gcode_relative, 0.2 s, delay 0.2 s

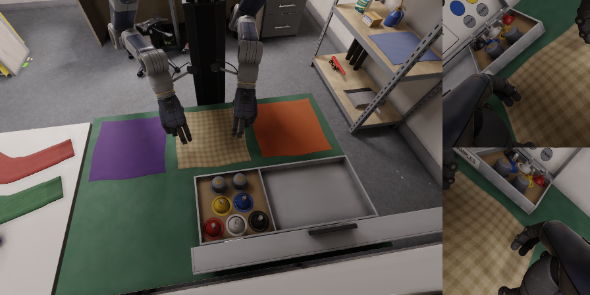R 339 -127 43, 0 8 -100, 98 17 2, 55, tips 15 12 124, 24 82 125, 6 82 126, -10 40 66, -21 39 60. L 338 57 43, 0 -9 -100, -99 16 -1, 63, tips 15 -8 124, 24 -86 126, 6 -86 125, -10 -41 66, -21 -39 59. Base. Camera 798 -57 638, -53 7 -84, 14 99 -1

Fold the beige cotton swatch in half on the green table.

T1 G91 G1 X-0.4 Y0.7 Z-6.8 A-0.4 B0.0 C-1.3 S62.7
T2 G91 G1 X0.8 Y-0.7 Z-6.7 A0.3 B0.2 C0.7 S62.3
